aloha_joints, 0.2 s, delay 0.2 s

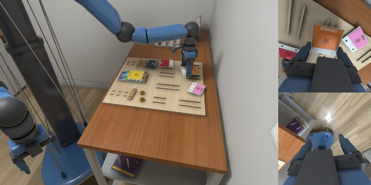R joints -7 9 105 0 -114 7, 474 -166 90, 0 0 -100, 0 -100 0, 94. L joints 49 33 63 0 -96 3, 445 628 65, 1 0 -100, 79 -62 0, 89. Torso joints 730. Base. Camera 940 -117 626, -60 48 -64, 66 75 -5
[0.847, 0.577, 1.105, 0.003, -1.675, 0.059, 0.95, -0.126, 0.152, 1.829, 0.000, -1.981, 0.126, 1.00, 0.730, 0.000, 0.000, 0.000]

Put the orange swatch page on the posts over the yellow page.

[0.848, 0.387, 1.455, -0.001, -1.838, 0.773, 0.91, -0.126, 0.151, 1.830, 0.000, -1.981, 0.126, 1.00, 0.730, 0.000, 0.000, 0.000]
